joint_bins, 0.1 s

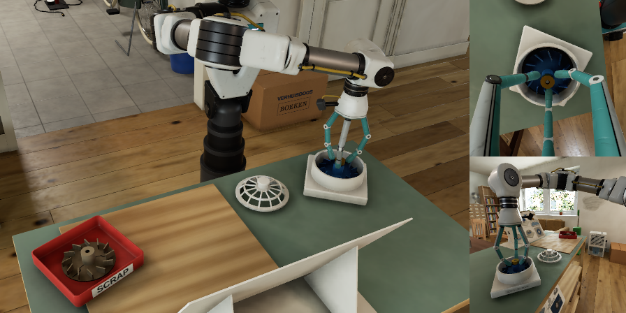R joints 116 6 -105 92 -72 77 126, 445 137 79, 0 0 -100, -71 70 -1, 34, tips 0 -24 199, 21 10 200, -19 13 200. Torso joints 258. Camera 1292 -591 826, -73 36 -58, 40 91 6

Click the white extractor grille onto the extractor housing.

132 132 129 130 131 130 123 66 128 128 128 128 128 128 128 128 128 128
